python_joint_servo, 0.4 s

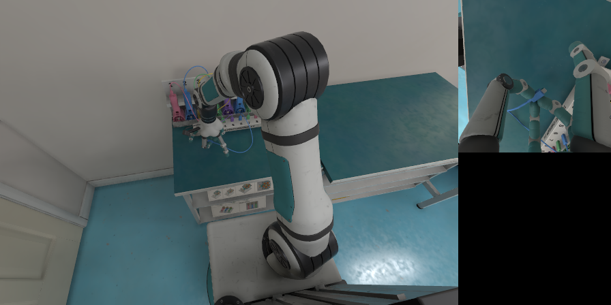R joints -19 25 110 1 45 54, 532 164 81, -1 0 -100, 82 -58 -1, 11, tips 0 -13 132, 89 -29 145, 7 11 132, -8 11 132, -90 -29 145. Torso joints 622. Base. Head -10 56. Camera 12 176 756, 55 -10 -83, -17 -99 0
arm.servo_j([-0.329, 0.440, 1.916, 0.009, 0.791, 0.939])
arm.gripper.move(0.011)
arm.move_thumb(0.000, -0.013, 0.132)
arm.move_index(0.089, -0.029, 0.145)
arm.move_middle(0.007, 0.011, 0.132)
arm.move_ring(-0.008, 0.011, 0.132)
arm.move_little(-0.090, -0.029, 0.145)
torso.move(0.622)
base.move(0.000, 0.000, 0.000)
head.move(-0.172, 0.973)

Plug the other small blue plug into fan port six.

arm.servo_j([-0.331, 0.467, 1.950, 0.003, 0.726, 0.872])
arm.gripper.move(0.000)
arm.move_thumb(0.000, -0.006, 0.127)
arm.move_index(0.090, -0.029, 0.145)
arm.move_middle(0.003, 0.004, 0.126)
arm.move_ring(-0.004, 0.005, 0.128)
